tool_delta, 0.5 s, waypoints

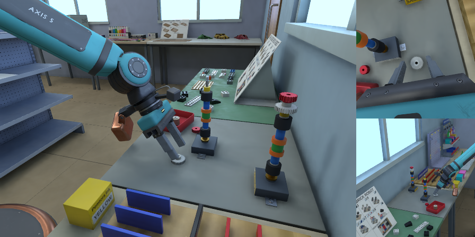R -9 311 475, 49 86 -15, -29 0 -96, 53. Camera 351, -1 43 90, 100 2 0

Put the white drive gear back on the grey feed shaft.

R488500519
